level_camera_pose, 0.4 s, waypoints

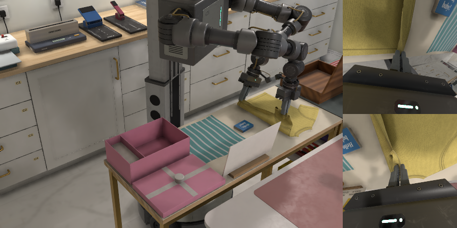R 494 980 1563, -6 100 -4, 80 7 59, 4. L 333 1010 1733, -37 89 -27, -72 -45 -53, 4. Base. Camera 1053, 0 54 84, 100 1 0
R624745641494600496580507559004 L583753683463589473428455447004 B500500500

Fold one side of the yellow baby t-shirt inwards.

R629751645493600495580509559006 L585754685455582466434443451000
